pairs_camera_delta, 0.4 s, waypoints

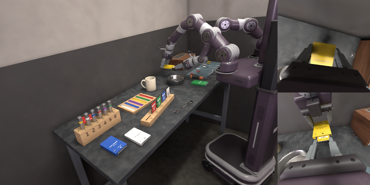R 337 -224 1451, -71 15 68, 59 -40 70, 36. L 233 -247 1517, -17 79 59, 60 -39 70, 72. Base. Camera 531, -12 -90 -41

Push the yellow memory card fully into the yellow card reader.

R: position x=-16 y=-3 z=+12 | L: position x=+0 y=+0 z=+0 rotation rx=+0.0 ry=+0.0 rz=-0.1 grip=-10 | base forward=+0 left=+0 turn_left=+0.0
